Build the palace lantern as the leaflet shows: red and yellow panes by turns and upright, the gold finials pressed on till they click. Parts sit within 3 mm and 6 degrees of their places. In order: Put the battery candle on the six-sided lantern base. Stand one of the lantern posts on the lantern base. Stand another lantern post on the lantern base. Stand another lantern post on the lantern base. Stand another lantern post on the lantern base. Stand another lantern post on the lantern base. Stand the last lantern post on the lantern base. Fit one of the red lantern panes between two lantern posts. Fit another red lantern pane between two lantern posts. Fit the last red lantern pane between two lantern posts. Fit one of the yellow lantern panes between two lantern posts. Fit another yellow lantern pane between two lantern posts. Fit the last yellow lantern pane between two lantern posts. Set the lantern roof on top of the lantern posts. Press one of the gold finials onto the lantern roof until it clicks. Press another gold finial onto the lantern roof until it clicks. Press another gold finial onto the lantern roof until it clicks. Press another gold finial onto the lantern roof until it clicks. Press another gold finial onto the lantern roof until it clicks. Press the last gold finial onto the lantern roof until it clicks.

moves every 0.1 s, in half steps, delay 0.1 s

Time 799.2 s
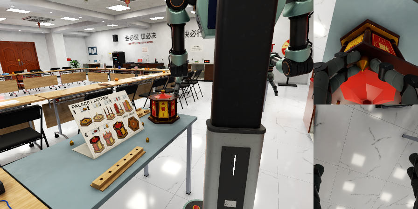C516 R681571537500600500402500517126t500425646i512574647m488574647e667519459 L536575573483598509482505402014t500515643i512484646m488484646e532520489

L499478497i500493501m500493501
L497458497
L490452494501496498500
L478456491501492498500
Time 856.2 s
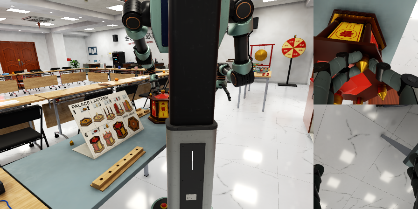C516 R616586563500600500400500500126t500425646i512574647m488574647e615534484 L500575597523595480551506586007t500511643i512487645m488487646e482505532

hold
hold
L495526490499500497500
L495508490501500498500
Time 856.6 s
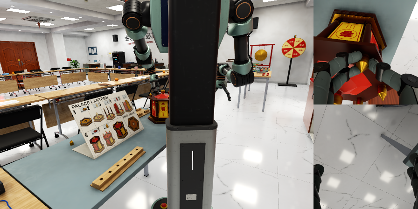C516 R616586563500600500400500500126t500425646i512574647m488574647e615534484 L500575598523595479551506586007t500511643i512486645m488487646e482505533

L497498492503500499500
L498488493
L498488493503500497500
hold
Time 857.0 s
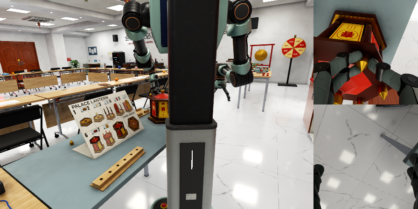C516 R615586564500600500400500500126t500425646i512574647m488574647e615534484 L500574597523595480551506586007t500511643i512487646m488487646e482510529

L500492496
hold
hold
L500502500t500475486i500522490m500522490
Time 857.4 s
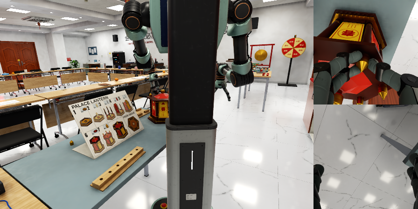C516 R615586563500600500400500500126t500425646i512574647m488574647e615534484 L500574597523595481551505586007t500511643i512487646m488487646e482511528

L499506497t500494497i500506498m500506498
Lt500501500i500499500m500499500
Lt500502500i500497500m500498500
Lt500502500i500496500m500497500
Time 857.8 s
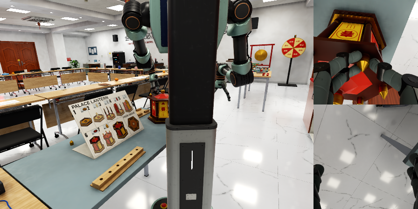C516 R615586564500600500400500500126t500425646i512574647m488574647e615534484 L500575597524595481551504586011t500514644i512485646m488485647e482510529

L499500497t500504500i500494500m500494500
Lt500511500i500490500m500490499
L499496497t500512501m500491500
L499478497t500508501i500492500m500495500
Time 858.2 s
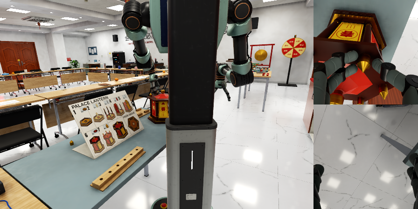C516 R615586564500600500400500500126t500425646i512574647m488574647e615534484 L500575597524595481551504586025t500521644i512478646m488478646e482510529

L499460497i500498500
L494452500
L486452503498498499500
L463446511498494499500
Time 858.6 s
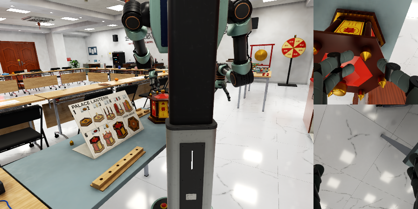C516 R615586564500600500400500500126t500425646i512574647m488574647e615534484 L499568597524595481551504586034t500526645i512474646m488475646e482511528

L443436521498490499500
L428436526500486500500
L426440525500486500500
L436452520502488501500
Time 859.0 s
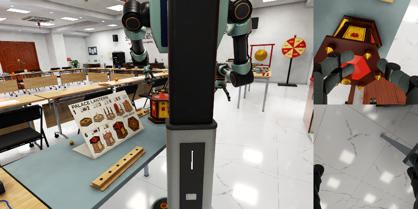C516 R615586564500600500400500500126t500425646i512574647m488574647e615534484 L490557601525595482545505589034t500526645i512474646m488475646e475507532

L456464513502492501500
L481482504
hold
hold
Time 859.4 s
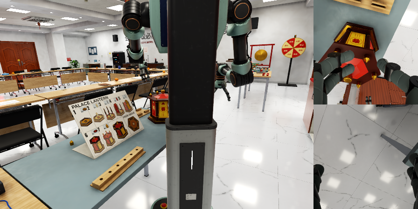C516 R615586564500600500400500500126t500425646i512574647m488574647e615534484 L480550605526595484540504592034t500526645i512474646m488475646e469503534

hold
hold
hold
R516488491
R537478482
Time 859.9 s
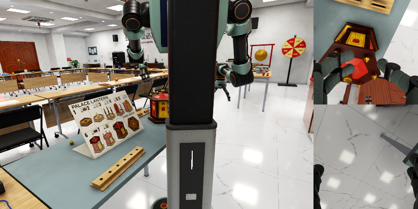C516 R615586564500600500400500500126t500425646i512574647m488574647e615534484 L480550605526595484540504592034t500526645i512474646m488475646e469503534

R564466473502500501500 L500498496
R578460466
R585454464
R578454464
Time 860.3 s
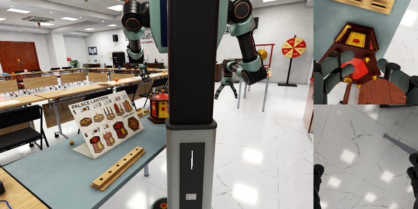C516 R628579558500600501400500500126t500425646i512574647m488574647e628530479 L480550605526595484540504592034t500526645i512474646m488475646e469503534

R560462472498500499500
R540472481
R519486490
hold
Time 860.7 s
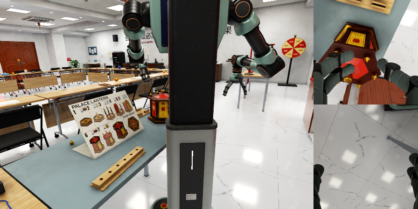C516 R640573554500600500400500500126t500425646i512574647m488574647e645520474 L480550604526595484540504592034t500526645i512474646m488475646e469503534

R499498497
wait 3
R499496497
R500496496
hold
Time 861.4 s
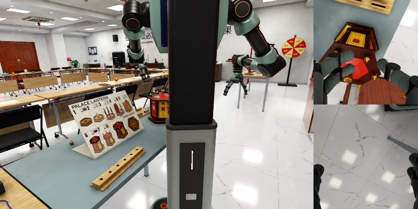C516 R640572554500600500400500500126t500425646i512574647m488574647e646519474 L480550605526595484540504592034t500526645i512474646m488475646e469503534

hold
hold
B498503503
B492510512
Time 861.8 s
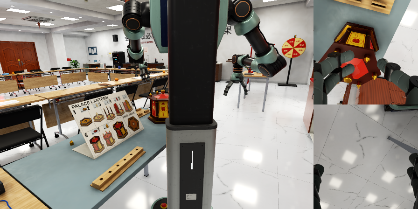C516 R640572553500600500400500500126t500425646i512574647m488574647e647519474 L480550604526595484540504592034t500526645i512474646m488475646e469503534

B482520525
R490492494 B471530538
B462539550
B457544557
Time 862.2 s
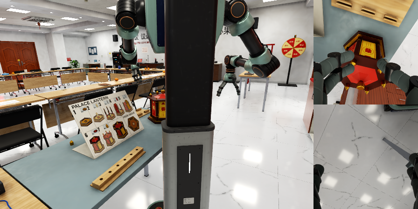C516 R624573554499600500400499492126t500425646i512574647m488574647e638519474 L460550592526595486532505594034t500526645i512474646m488475646e457503523

B455546559
B455546560
B458542556
B465535548
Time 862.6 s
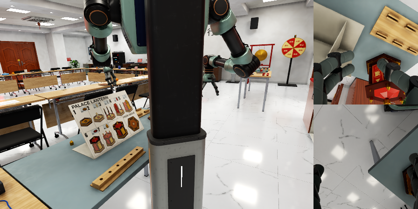C516 R585572547500600500403500475126t500425646i512574647m488574647e615519472 L418550557529595491516504599034t500526645i512474646m488475646e428503491

B472528538
B481520526
B492509512
hold
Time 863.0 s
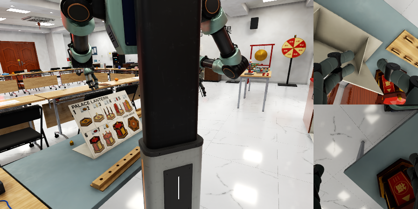C516 R565571540500600500406500466126t500425646i512574647m488574647e599519469 L397550534530595494506504600034t500526645i512474646m488475646e412502466

hold
hold
hold
hold
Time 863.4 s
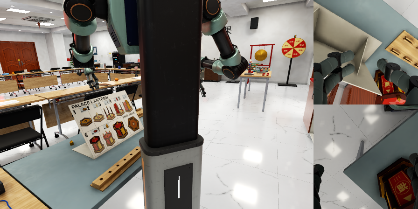C516 R566573543500600499406499466126t500425646i512574647m488574647e599519469 L399550536529595494506505600034t500526645i512474646m488475646e412502466

hold
hold
hold
hold
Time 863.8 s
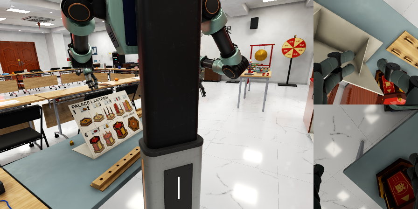C516 R565572541500600500406500466126t500425646i512574647m488574647e599519469 L398550535530595494506504600034t500526645i512474646m488475646e412503465

hold
R500500496 L500500496
R500508496e497514501 L498510493e499508502
R500522496e497528503 L500524496e499522502
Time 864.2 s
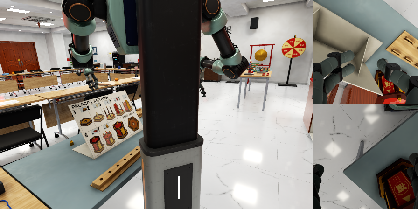C516 R566573542500600500406500466126t500425646i512574647m488574647e599519469 L398550535530595494506504600034t500526645i512474646m488475646e412503465

R499538497e495542502 L499538497e499536504
R500550500e493550502 L500550500e499540502
R500552500e491552501 L501552498e499542502
R499546497e494548500 L500546496e499542502
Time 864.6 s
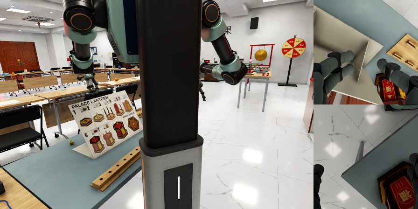C516 R566580542500600500406500466126t500425646i512574647m488574647e598526469 L398558535530595494506504600034t500526645i512474646m488475646e412510465

R500540496e497546501 L500540496e499540502
R500542496e497546501 L500542496e499540502
R499542497e495548502 L499544497e499540502
R499544497e495548502 L501544498e499540502
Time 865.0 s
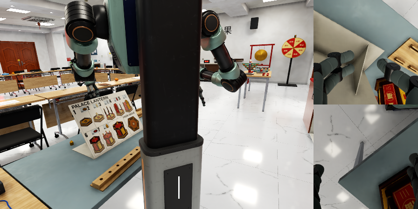C516 R566591541500600500406500466126t500425646i512574647m488574647e598536469 L398569535530595494506504600034t500526645i512474646m488475646e412519465

R500538500e497544503 L501538498e499540504
R501540498e497544503 L501540496e499540502
R501540498e497544503 L500540496e499540502
R500536496e499544502 L499536497e499538504
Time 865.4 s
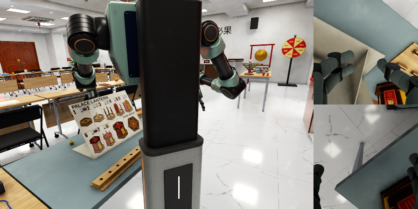C516 R566599542500600500406500466126t500425646i512574647m488574647e598545469 L398576535530595494506504600034t500526645i512474646m488475646e412528465

R499528497e502540505 L499526497e499536504
Re502522505 L499512497e499520504
hold
hold
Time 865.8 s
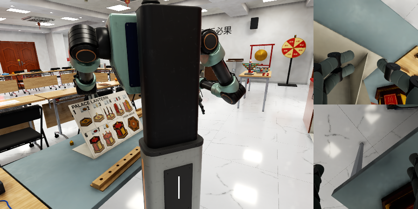C516 R566605542500600500406500466126t500425646i512574647m488574647e599552469 L398582535530595494506504600034t500526645i512474646m488475646e412535465

hold
hold
L482506485501498496500i500501500
L463516473502498494500t500496500i500502500m500503500
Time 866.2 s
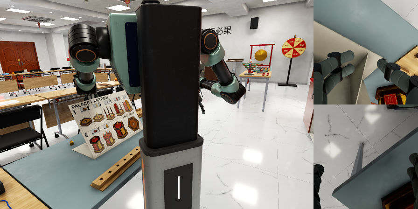C516 R566605542500600500406500466126t500425646i512574647m488574647e599552469 L398582535530595494506504600034t500526645i512475646m488475646e412535465

L439526453504496491500t500499500i500501500m500501500
L428530442503494486500t500494498i500504499m500505499
L422530429503494486500t500502500i500500501m500499500
L426526426503494486500t500502501
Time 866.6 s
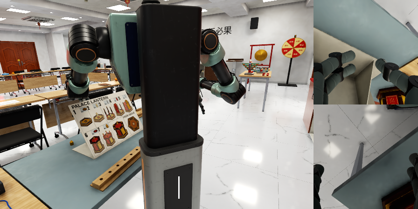C516 R566605542500600500406500466126t500425646i512574647m488574647e599552469 L385588525537593497503502600028t500523644i512477646m488478646e404538458

L430524421503496486500
L434524416503496486500
L445526416502496488500
L454530414502498490500
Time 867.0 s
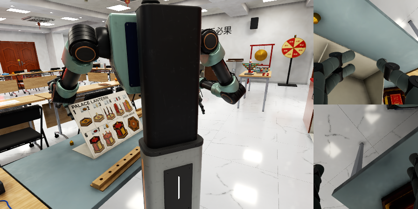C516 R566605542500600500406500466126t500425646i512574647m488574647e599552469 L372593509546589500500500600033t500526646i512476647m488476646e393541446

L469540413500500494500
L482552414500500496500
L494560416499500497500
L498558422498502499500
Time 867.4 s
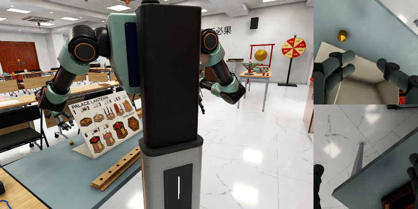C516 R565605542500600500406500466126t500425646i512574647m488574647e599552469 L366603492550587501499499600033t500526646i512476647m488476646e387545431

L502546439
L502532456
L501516477
hold
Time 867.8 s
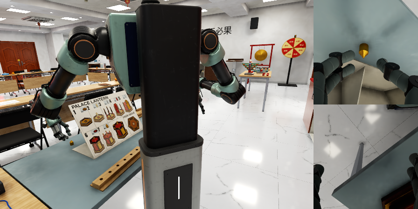C516 R565604541500600500406500466126t500425646i512574647m488574647e599552469 L366611481550587500500500600033t500526646i512476647m488476646e387549420

L503498499
hold
hold
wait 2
L506506500t500497499i500503499m500501500
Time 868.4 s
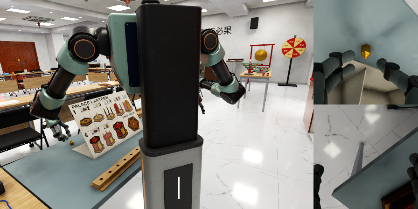C516 R565605542500600500406500466126t500425646i512574647m488574647e599552469 L366612480550587500500500600033t500526646i512476647m488476646e387549419

L512516502t500488496i500510497m500508498
L517524500501500498500t500496499i500504499m500502500
L518526498t500488496i500509497m500509497
L518528498t500505502i500496501m500498501
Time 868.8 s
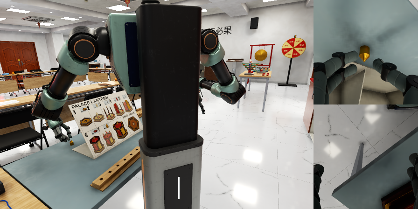C516 R565605542500600500406500466126t500425646i512574647m488574647e599552469 L368615481550586500500500600020t500518643i512482645m488480645e388550420

L516524498
L511516498
hold
hold
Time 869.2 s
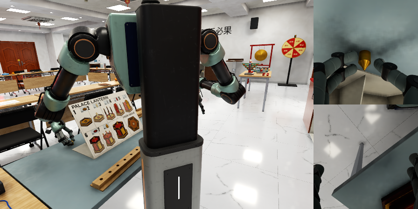C516 R565605542500600500406500466126t500425646i512574647m488574647e599552469 L371620481550586500500500600026t500522645i512479646m488479646e391552420

hold
Lt500495500i500507500m500504500
L501500498499500502500i500509500
Li500504500m500504500
Lt500495500i500504500m500504500
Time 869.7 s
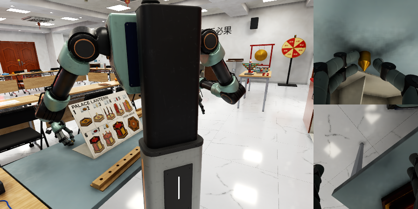C516 R566605542500600500406500466126t500425646i512574647m488574647e599552469 L371620481550587500500500600019t500519645i512484646m488481646e391552420

Lt500496500i500503500m500504500
Lt500496500m500504500
Lt500497499i500502500m500501500
L501498498t500491496i500507497m500506498
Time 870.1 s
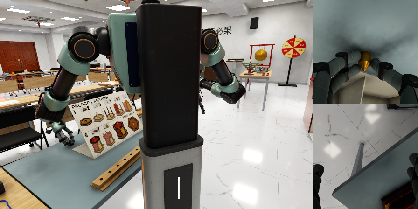C516 R566605542500600500406500466126t500425646i512574647m488574647e599552469 L371620481550587500500500600014t500516646i512485647m488485646e391552420

L498492499t500484492i500513495m500511495
L494484498t500485493
L488480493t500489496i500511496m500508497
L482482485
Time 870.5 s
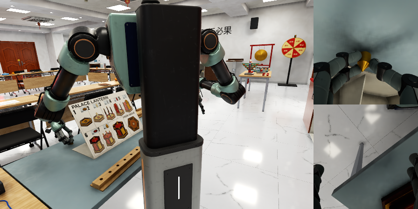C516 R565605542500600500406500466126t500425646i512574647m488574647e599552469 L370618481550587500500500600010t500513644i512486646m488487645e390552420

L471486469
L462492455499502497500
L456494447
L455494446
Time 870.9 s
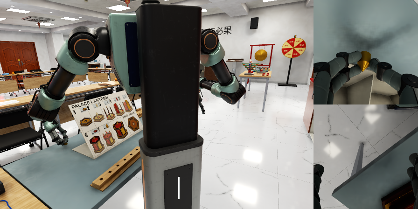C516 R566605542500600500406500466126t500425646i512574647m488574647e599552469 L364616474551586499501501600010t500513645i512486646m488487646e387549416

L457494445
L455496444
L458498443
L459500445
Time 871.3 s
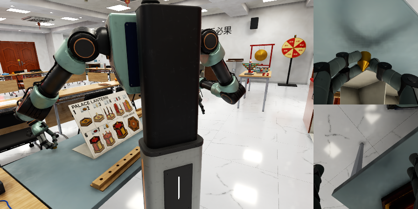C516 R565605542500600500406500466126t500425646i512574647m488574647e599552469 L355616463551586499501501600010t500513645i512486646m488487646e382546411

L469506453501500503500
L479514466
L490518481
L497516492
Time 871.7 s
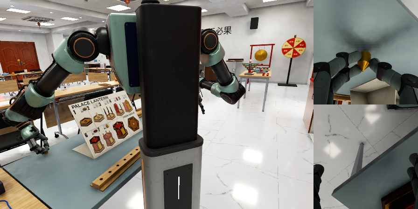C516 R565604541500600500406500466126t500425646i512574647m488574647e599552469 L349618454550587499501500600010t500513645i512486646m488487646e380543408

L501510498
hold
hold
L503498499
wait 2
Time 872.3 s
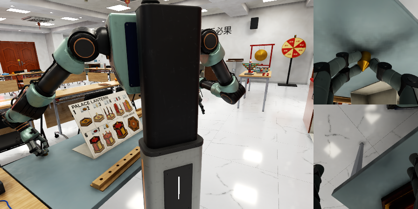C516 R565605542500600500406500466126t500425646i512574647m488574647e599552469 L349620454550587499501500600010t500513645i512486646m488487646e380543409

L502498501
hold
hold
Li500512496m500507498
hold
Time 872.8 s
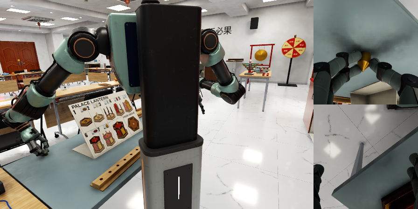C516 R565605542500600500406500466126t500425646i512574647m488574647e599552469 L349620454550587499501500600010t500513645i512486646m488487646e380543409

hold
Lt500495498i500506498m500504499
L501496498t500499500i500500499m500500499
Lt500501500i500498500m500498500
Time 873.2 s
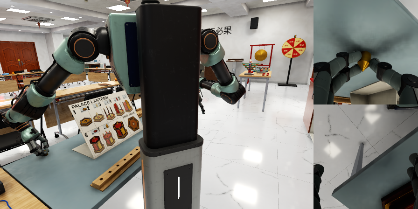C516 R565605542500600500406500466126t500425646i512574647m488574647e599552469 L349620454550587499501500600010t500514645i512486646m488487646e380543409

Lt500503500i500497500m500497500
Lt500504500i500497500m500496500
Lt500509500i500492500m500492500
Lt500512500i500489500m500488500
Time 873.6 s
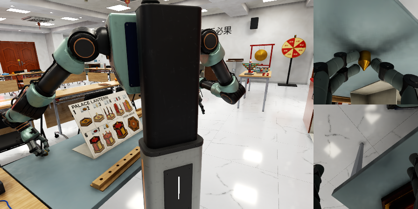C516 R565605542500600500406500466126t500425646i512574647m488574647e599552469 L349620454550587499501500600016t500517645i512483647m488484646e380543409

Lt500510500
L496490499t500507500
L492482499
L487474499
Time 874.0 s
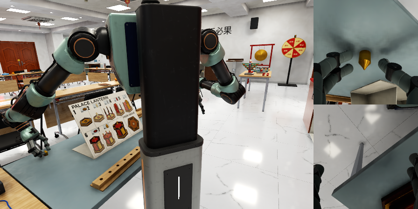C516 R565605542500600500406500466126t500425646i512574647m488574647e599552469 L348619454550587499501500600039t500529645i512472647m488473646e380543409

L483470500
L481462499
L481462499
L487474499
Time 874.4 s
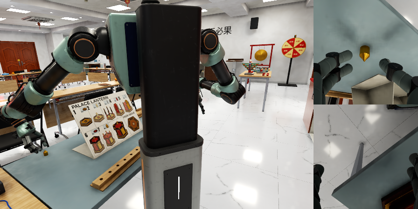C516 R565605542500600500406500466126t500425646i512574647m488574647e599552469 L344612454550587499501500600041t500530645i512472647m488472646e378541409

L496488499
hold
hold
L505498498500504506500
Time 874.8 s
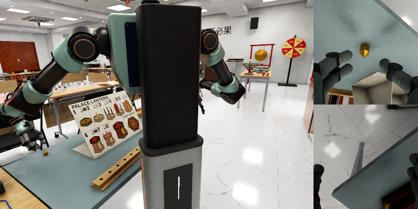C516 R565605542500600500406500466126t500425646i512574647m488574647e599552469 L343610454550587499501500600041t500530645i512472647m488472646e377539410

L507500498501510513500t500495499i500504499m500503500
L511500500503518520500t500498500i500501500m500501500
L513498499502522527500t500493499i500506499m500505499
L515496499502524529500t500501501i500499501m500500501
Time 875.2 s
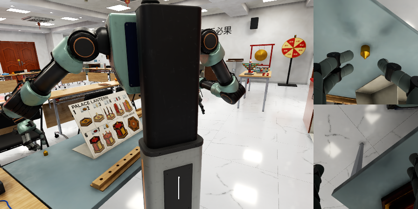C516 R565605542500600500406500466126t500425646i512574647m488574647e599552469 L344611454540591496510500600036t500527645i512473646m488473646e377541405

L516496498504524529500
L518496498506524528500m500498501
L519496496507524531500i500499500
L520496497508524529500
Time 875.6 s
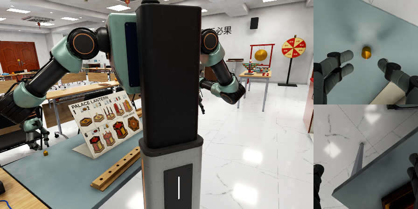C516 R565605542500600500406500466126t500425646i512574647m488574647e599552469 L347610454519598493526502596037t500528646i512473647m488473647e379541393

L519494496509522527500
L516494498507518520500
L511496498506512513500
L505498498504506506500
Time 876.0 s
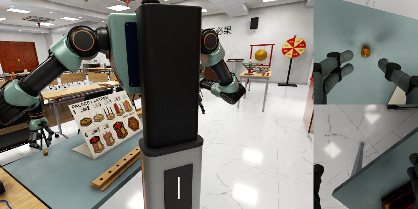C516 R566605541500600500406500466126t500425646i512574647m488574647e598552469 L350610454501600497540503592038t500528646i512473647m488473647e379537384

L501498498501502503500
L501498498
hold
hold
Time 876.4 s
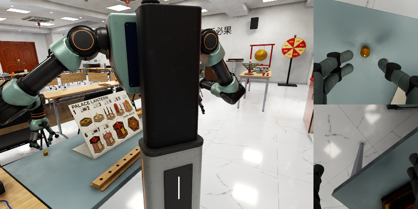C516 R565605542500600500406500466126t500425646i512574647m488574647e598552469 L350610454499600498541503591038t500528646i512473647m488473647e379537382

hold
hold
L501498496
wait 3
L500522500t500495500i500505500m500506500
L500546500500502500500
